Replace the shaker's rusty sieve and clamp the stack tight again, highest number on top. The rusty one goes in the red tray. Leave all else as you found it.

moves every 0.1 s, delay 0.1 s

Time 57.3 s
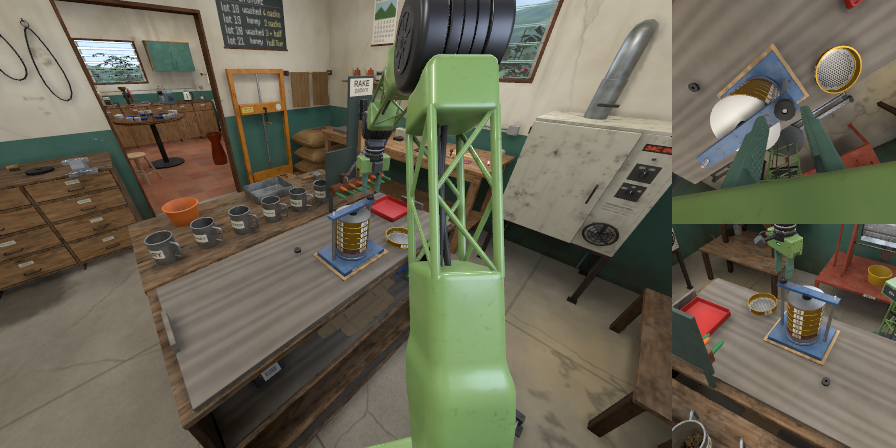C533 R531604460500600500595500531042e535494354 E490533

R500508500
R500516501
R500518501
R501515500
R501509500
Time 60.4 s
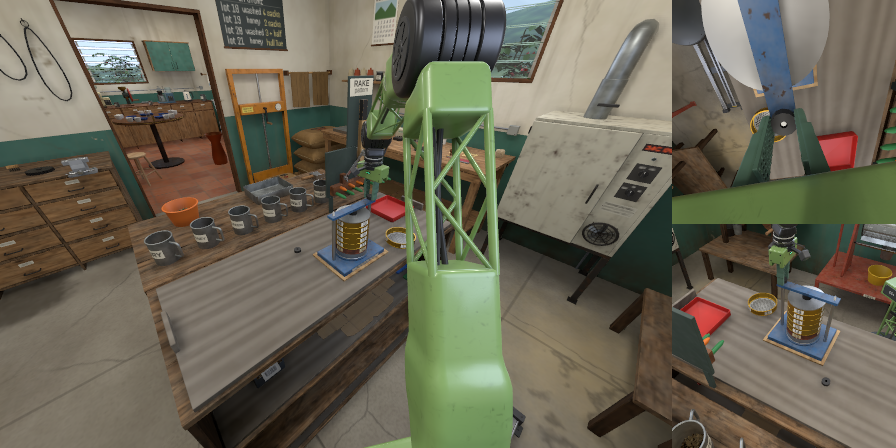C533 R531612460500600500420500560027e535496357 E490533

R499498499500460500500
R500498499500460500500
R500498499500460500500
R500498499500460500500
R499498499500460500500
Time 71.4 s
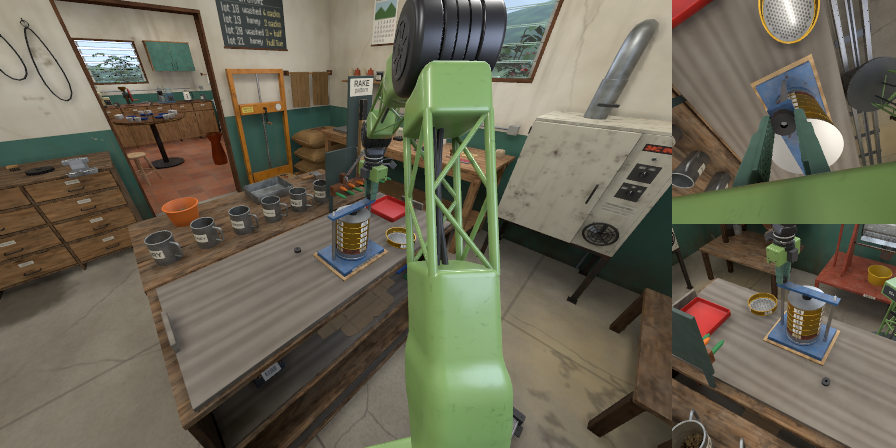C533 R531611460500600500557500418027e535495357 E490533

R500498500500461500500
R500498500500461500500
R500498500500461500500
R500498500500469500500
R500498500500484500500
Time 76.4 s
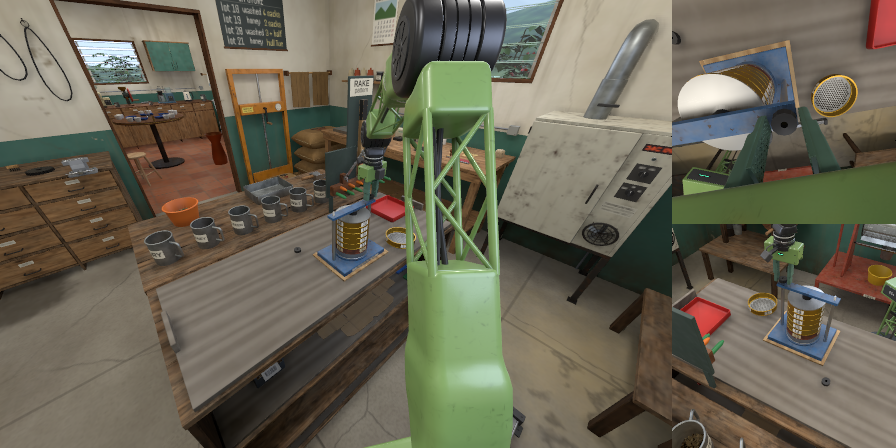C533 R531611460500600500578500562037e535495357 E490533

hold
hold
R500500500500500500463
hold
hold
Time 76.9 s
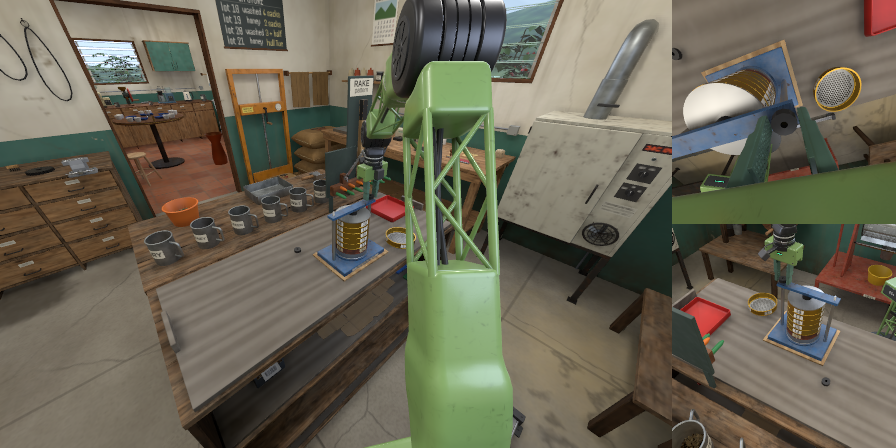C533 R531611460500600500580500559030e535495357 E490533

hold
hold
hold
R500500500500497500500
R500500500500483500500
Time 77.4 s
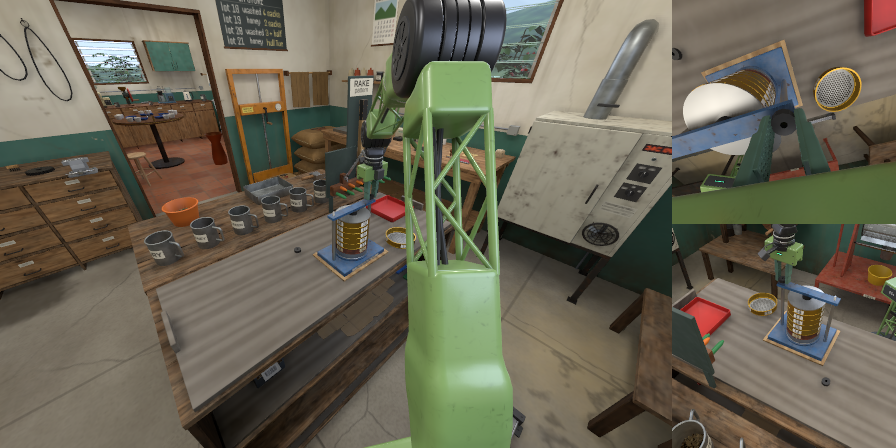C533 R531611460500600500580500560027e535496357 E490533

R500500500500468500500
R500500500500462500500
R500500500500461500500
R500500500500461500500
R500500500500461500500
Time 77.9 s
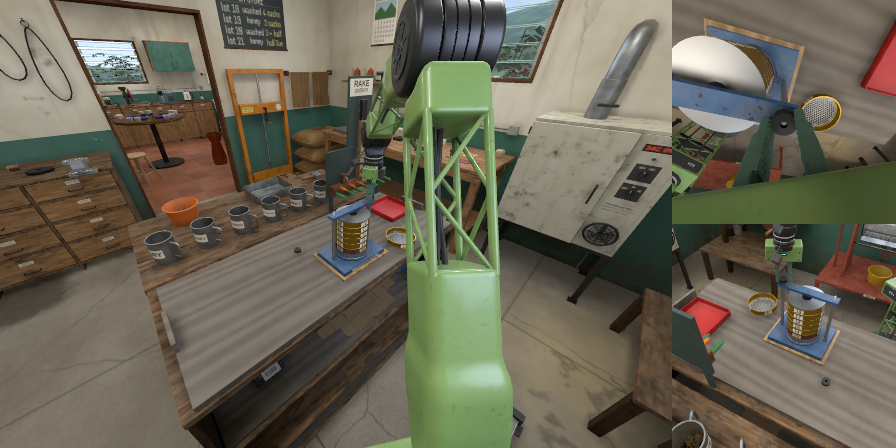C533 R531611460500600500529500596027e535496357 E490533

R500499500500461500500
R500499500500461500500
R500499500500461500500
R500499500500461500500
R500499500500461500500
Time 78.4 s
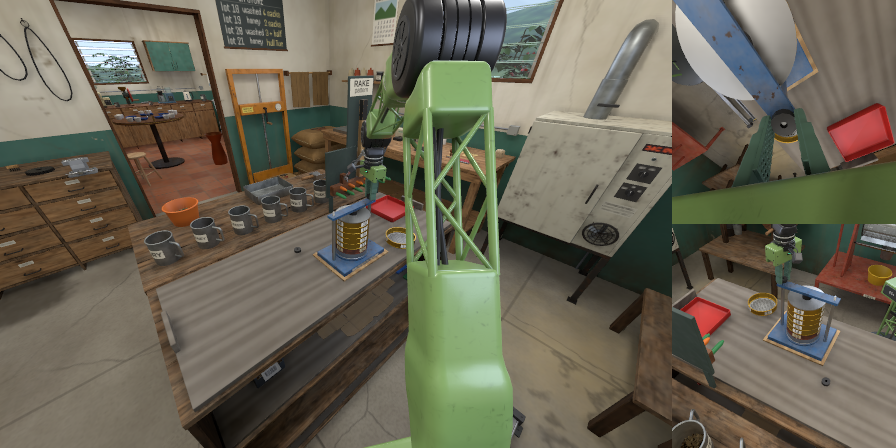C533 R531611460500600500449500586027e535495357 E490533

R500499500500461500500
R500499500500461500500
R500499499500461500500
R500499499500461500500
R500499499500461500500
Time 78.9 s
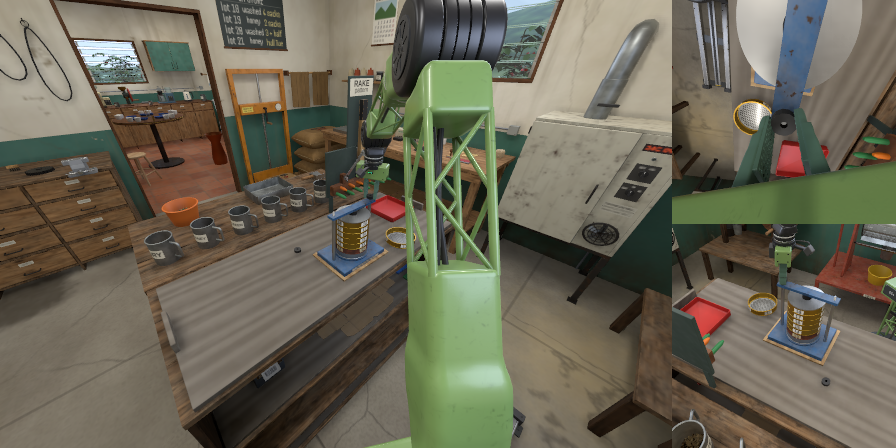C533 R531611460500600500404500528027e535495357 E490533

R500499499500461500500
R500499499500461500500
R500499499500461500500
R500499499500461500500
R500499499500461500500
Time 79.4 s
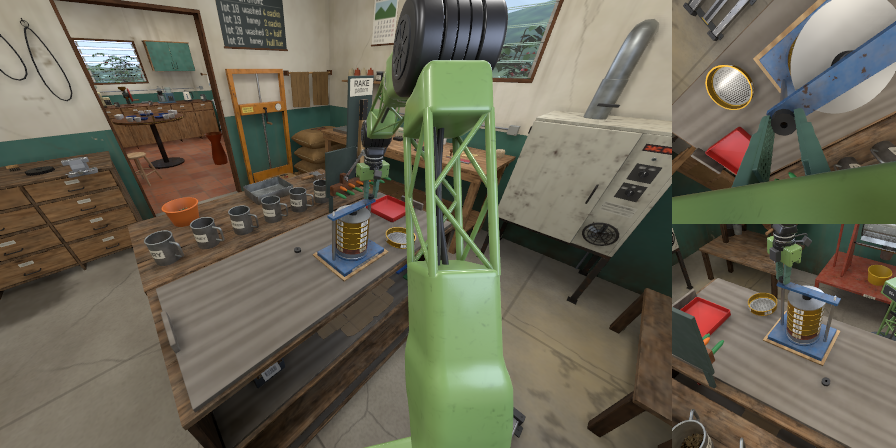C533 R531611460500600500408500461027e535495357 E490533

R500499499500461500500
R500499499500461500500
R500499499500461500500
R500498500500461500500
R500498500500461500500
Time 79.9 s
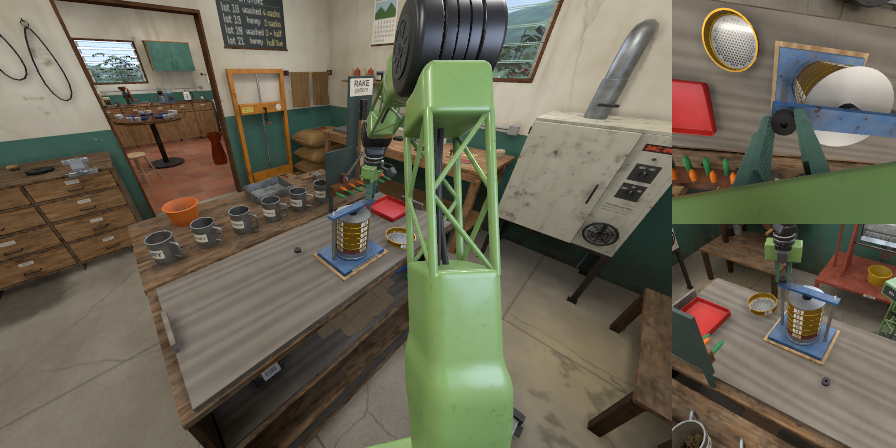C533 R531611460500600500466500406027e535495357 E490533

R500498500500461499500
R500498500500461499500
R500498500500461500500
R500498500500461500500
R500498500500461500500
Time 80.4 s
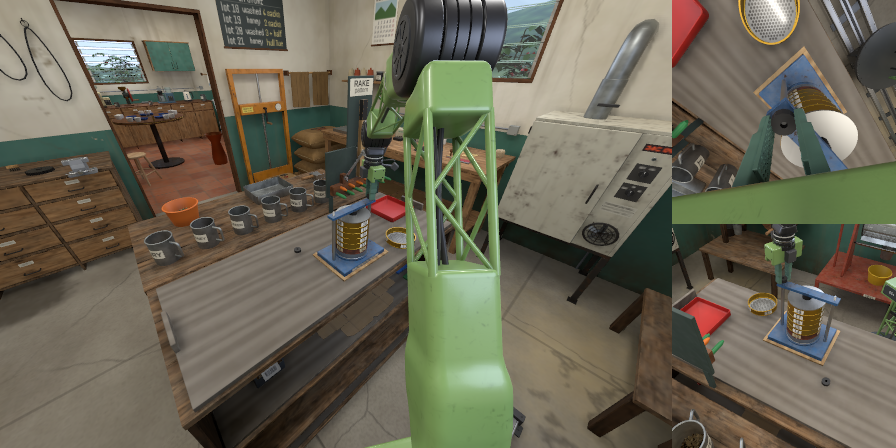C533 R531611460500600500533500406027e535495357 E490533

R500498500500461500500
R500498500500461500500
R500498500500461500500
R500498500500461500500
R500498500500461500500
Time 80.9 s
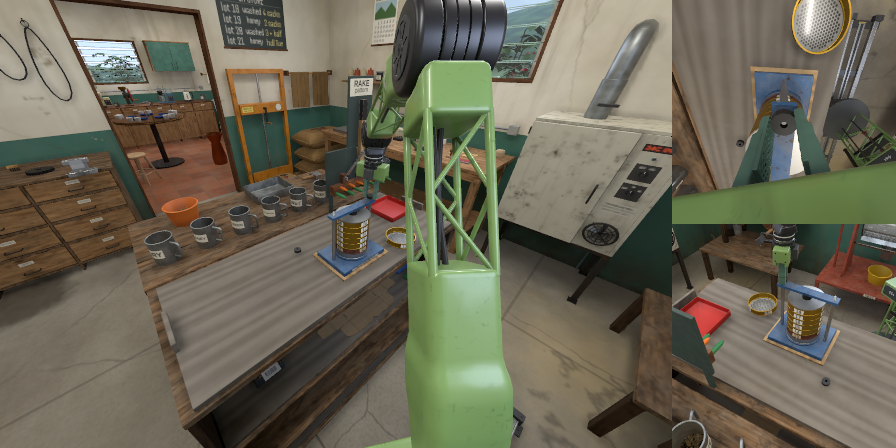C533 R531611460500600500589500454027e535495357 E490533

R500498500500472500500
R500498500500488500500
hold
hold
R500498500500500500510
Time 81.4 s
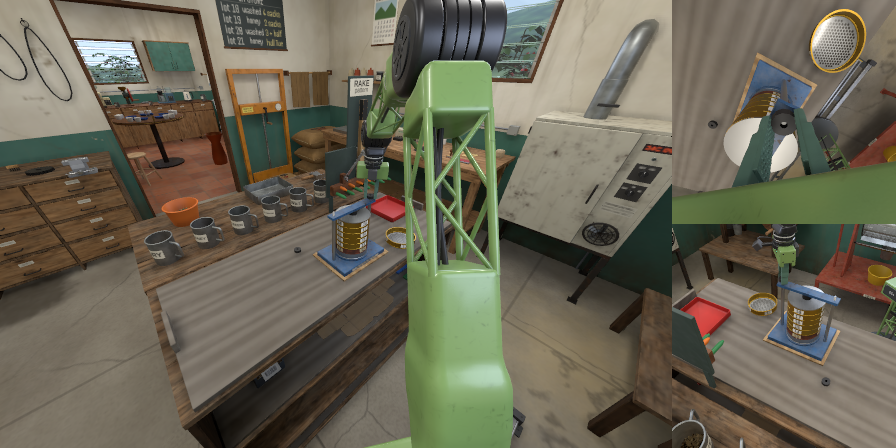C533 R531611460500600500599500486027e535495357 E490533

hold
hold
hold
R500501500500504500500
R500500500500519500500
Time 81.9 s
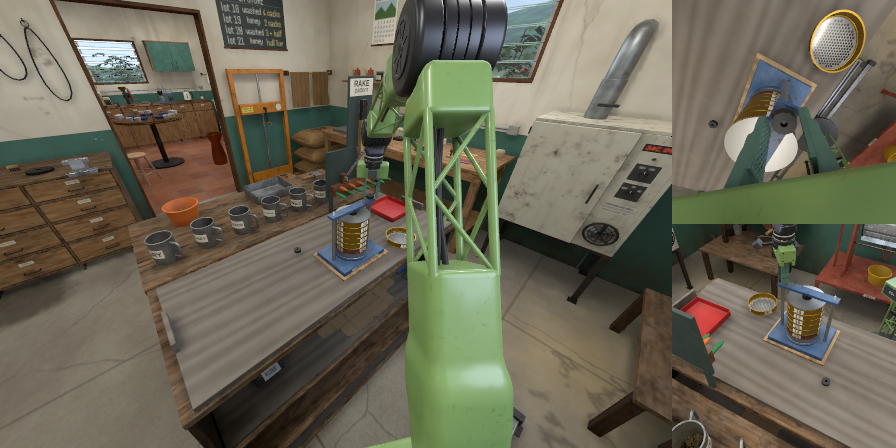C533 R531610460500600500599500483037e535495357 E490533

R500500500500533500500
R500500500500538500500
R500500500500538500500
R500500500500539500500
R500500500500539500500
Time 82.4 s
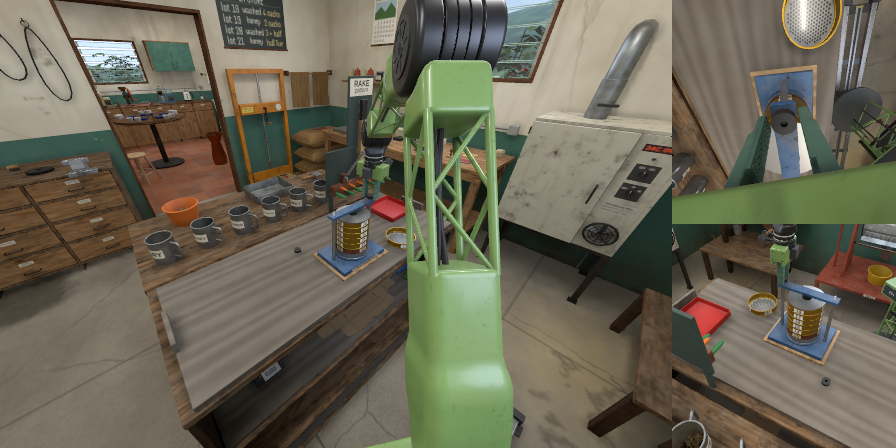C533 R531610460500600500565500424037e535495357 E490533

R500500500500539500500
R500500500500539500500
R500500499500539500500
R500500499500539500500
R500500500500539500500
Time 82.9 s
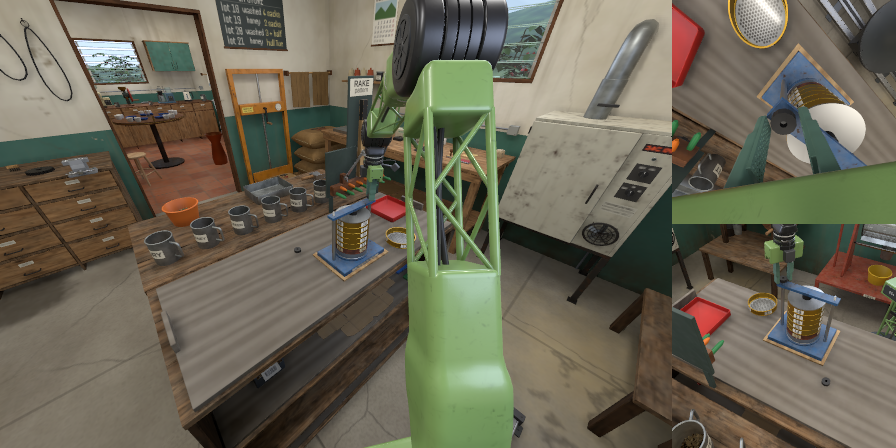C533 R531610460500600500502500400037e535495357 E490533

R500501501500539500500
R500501500500539500500
R500500500500539500500
R500499500500539500500
R500500500500538500500
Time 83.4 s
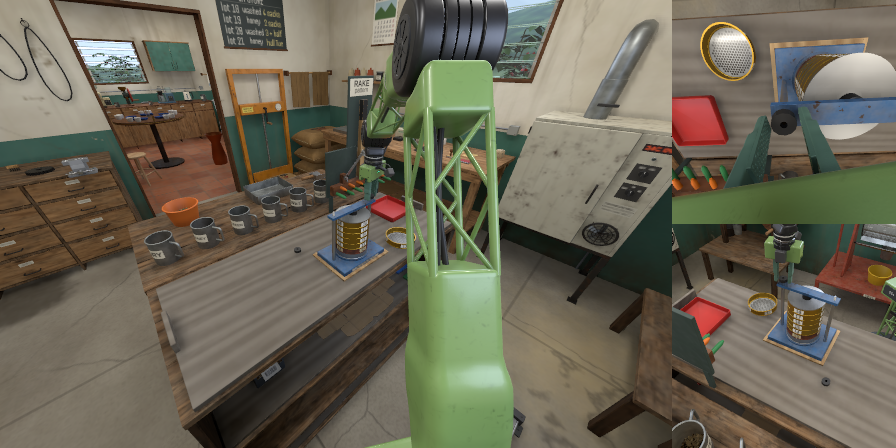C533 R531611460500600500433500426037e535495357 E490533

R500500500500538500500
R500500500500539500500
R500500500500539500500
R500500500500539500500
R500500500500539500500
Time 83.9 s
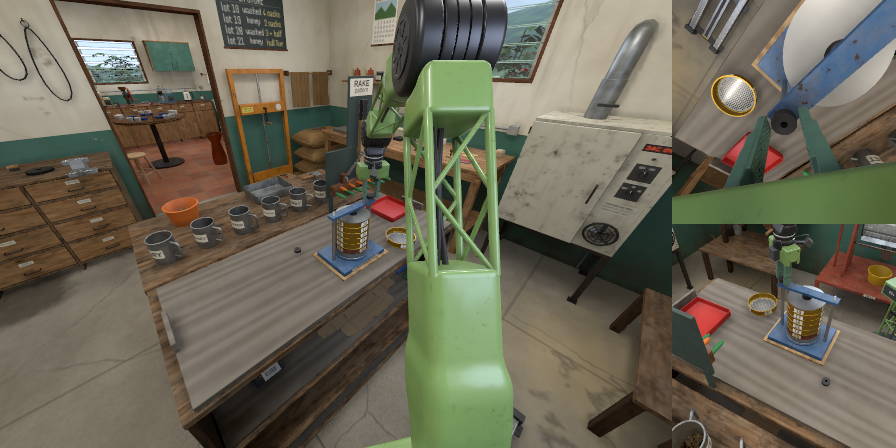C533 R531611460501600500400501499037e535495357 E490533

R500501500500539500500
R500500500500539500500
R500500500500539501500
R500500500500539501500
R500500500500539500500
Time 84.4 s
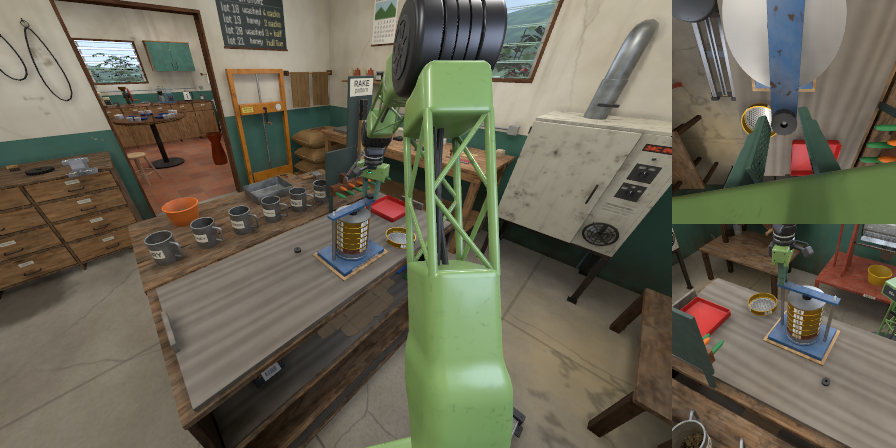C533 R531611460500600500422500562037e535495357 E490533

R499500500500539500500
R500500500500539500500
R500500500500539500500
R500500500500539500500
R500500500500539500500
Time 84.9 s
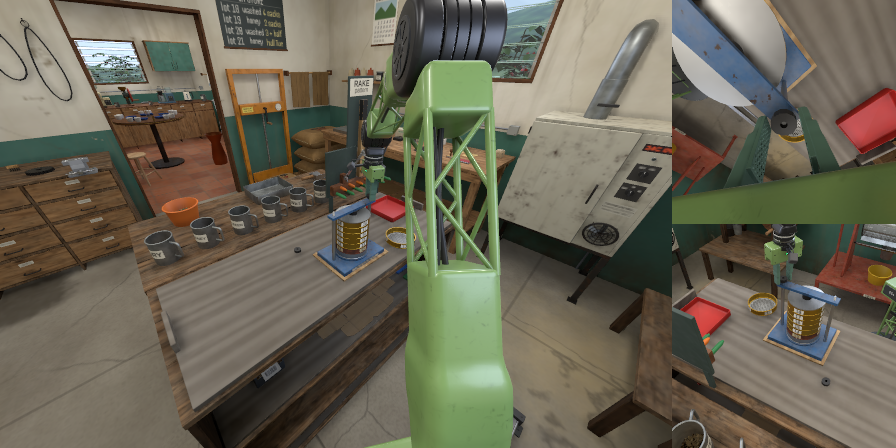C533 R531611460500600500486500599037e535495357 E490533

R500500500500539500500
R500501500500538500500
R500500500500538500500
R500500500500539500500
R500500500500539500500
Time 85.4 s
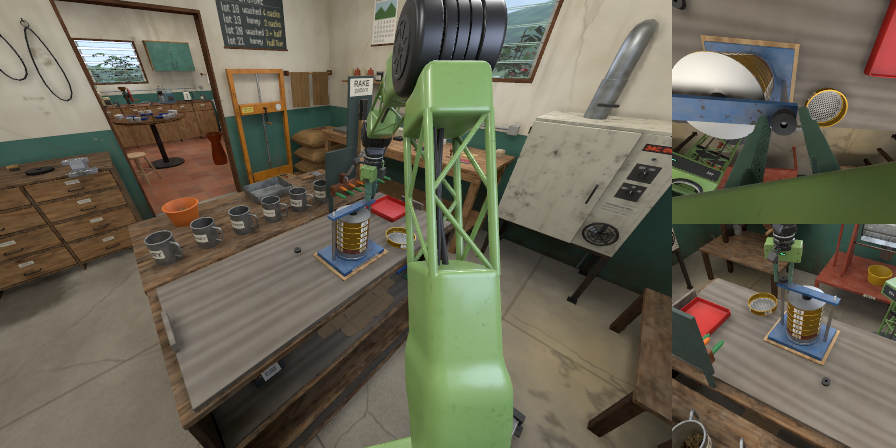C533 R531611460500600500563500577037e535495357 E490533

R500500500500527500500
R500500500500511500500
hold
hold
R500500500500499500463
hold
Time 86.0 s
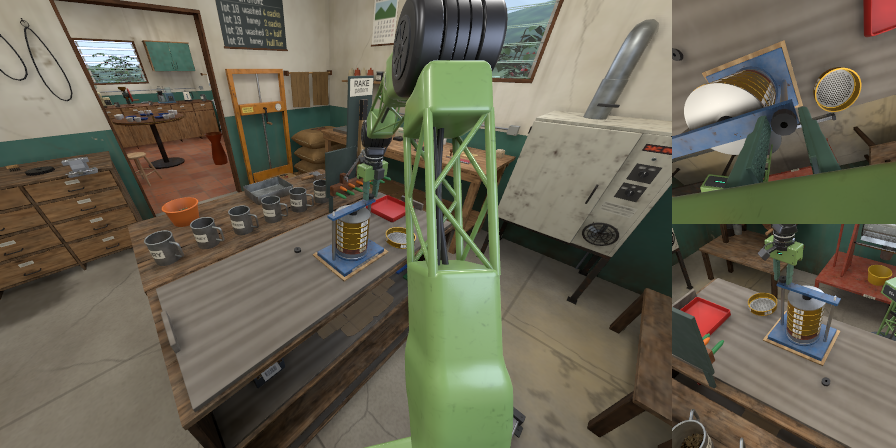C533 R531611460500600500580500560037e535495357 E490533

hold
hold
hold
hold
hold
hold
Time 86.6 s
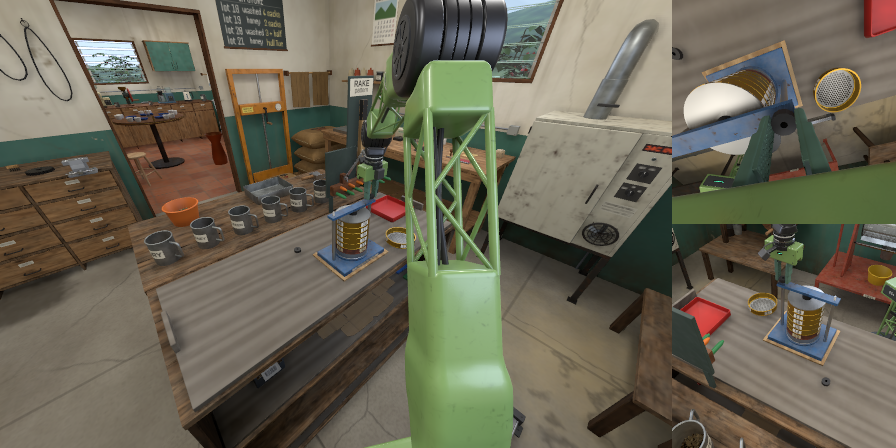C533 R531611460500600500580500560027e535495357 E490533

hold
hold
R500500500500495500500
R500500500500480500500
R500500500500467500500
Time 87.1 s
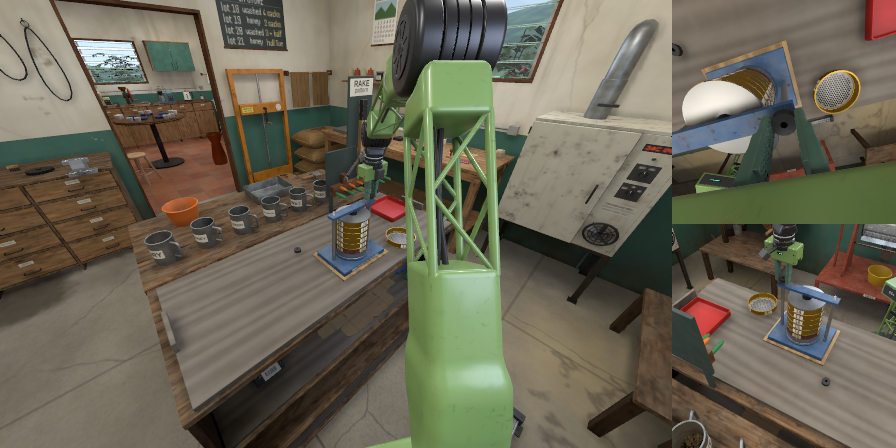C533 R531611460500600500575500566027e535495357 E490533

R500500500500462500500
R500500500500461500500
R500500500500461500500
R500500500500461500500
R500500500500461500500
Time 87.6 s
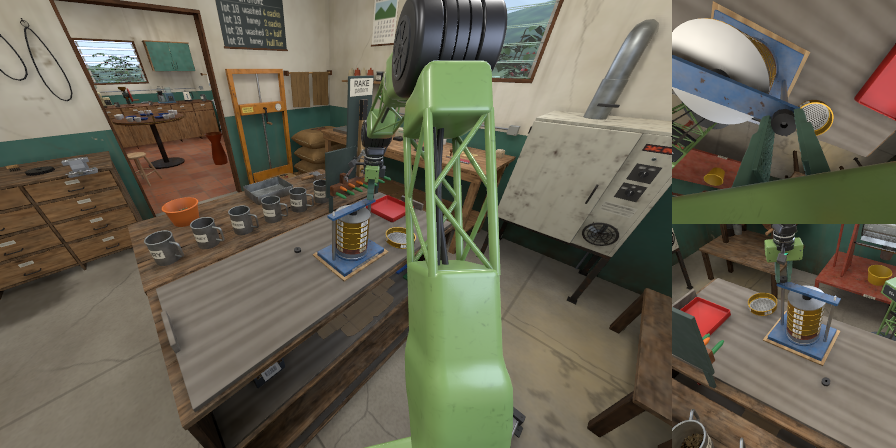C533 R531611460500600500504500600027e535495357 E490533

R500499500500461500500
R500499500500461500500
R500499500500461500500
R500499500500461500500
R500499500500461500500
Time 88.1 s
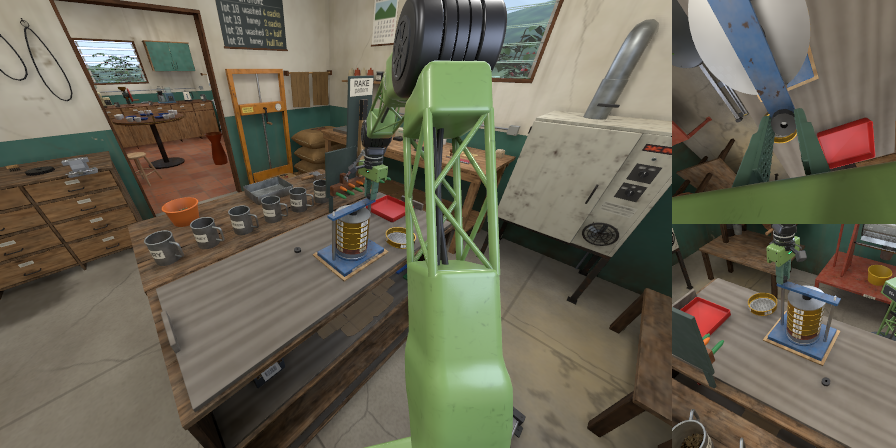C533 R531611460500600500435500576027e535495357 E490533

R500499500500461500500
R500499500500461500500
R500499500500461500500
R500499500500461500500
R500499500500461500500
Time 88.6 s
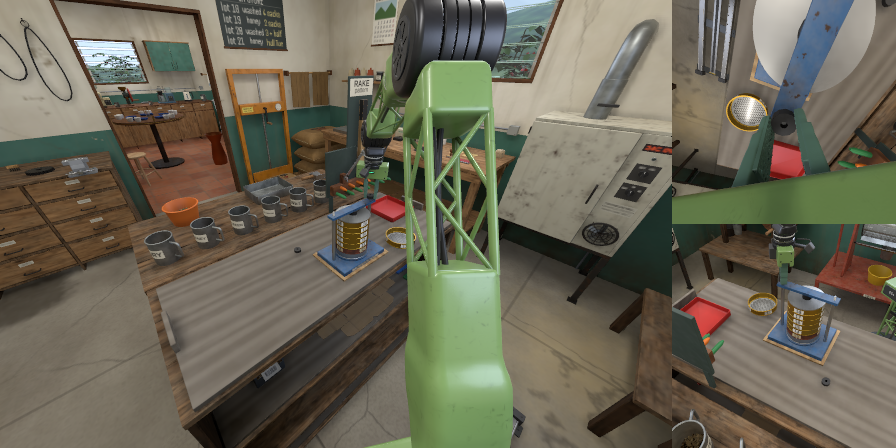C533 R531611460500600500402500518027e535495357 E490533

R500499500500461500500
R500499500500461500500
R500499500500461500500
R500499500500461500500
R500499500500461500500
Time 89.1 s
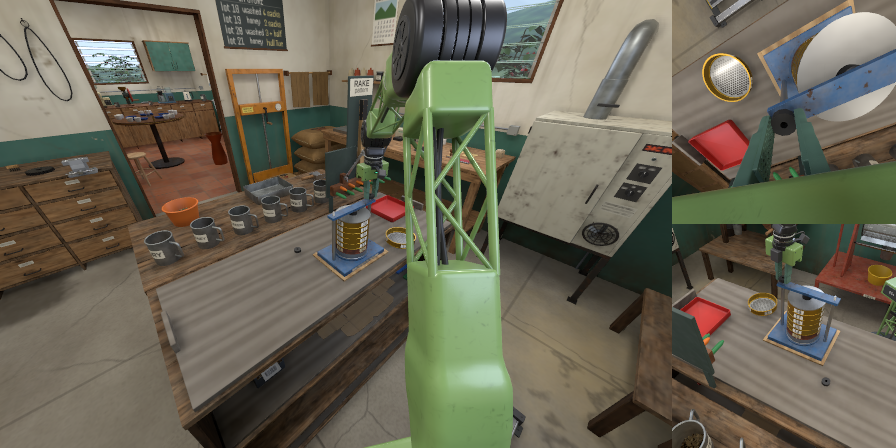C533 R531611460500600500421500439027e535495357 E490533

R500499500500461500500
R500499500500461500500
R500499500500461500500
R500499500500461500500
R500498500500461500500
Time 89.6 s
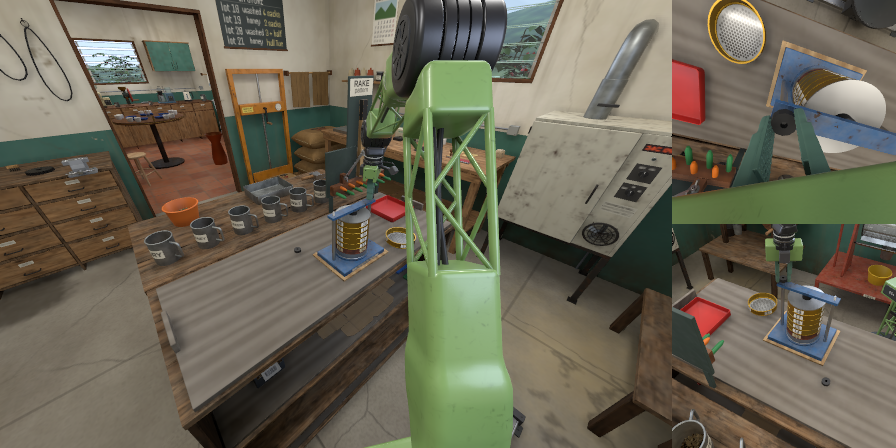C533 R531611460500600500476500403027e535495357 E490533

R500498500500461500500
R500498500500461500500
R500498500500461500500
R500498500500461500500
R500498500500461500500
